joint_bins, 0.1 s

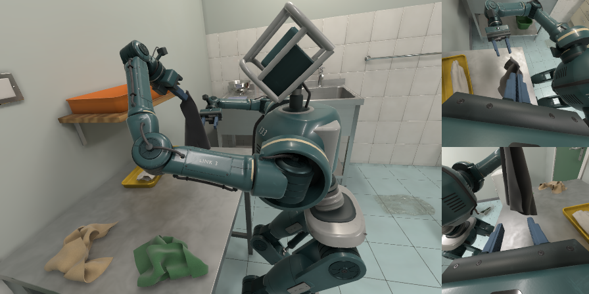R joints 71 73 -62 99 156 -78 -76, 401 -217 1013, -15 94 -30, 99 16 0, 50. L joints 102 13 -49 71 121 -100 -33, 410 -30 1195, -25 -66 -70, -93 36 0, 2. Torso joints 275. Base. Camera 64 645 1330, 29 -86 -42, -96 -27 -10

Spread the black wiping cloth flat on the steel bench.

127 125 128 126 130 126 126 115 128 124 129 120 130 122 119 0 128 128 128 128
